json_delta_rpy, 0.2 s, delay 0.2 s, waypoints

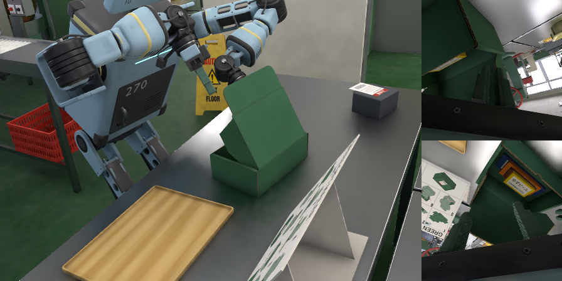R 489 -96 266, 56 1 -83, -61 68 -41, 65. L 523 118 126, 87 -14 -47, 41 72 56, 9. Base. Camera 1226 -916 710, -59 65 -48, 76 64 -8

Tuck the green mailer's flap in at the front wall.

{"right": {"position": {"x": 7.2, "y": 25.5, "z": 39.9}, "rotation": {"roll": -8.8, "pitch": 3.5, "yaw": 13.5}, "grip": 0.62}, "left": {"position": {"x": 1.4, "y": 2.0, "z": -3.3}, "rotation": {"roll": 10.6, "pitch": -3.3, "yaw": -9.6}, "grip": 0.09}, "base": {"forward": -0.8, "left": 0.4, "turn_left": 0.0}}
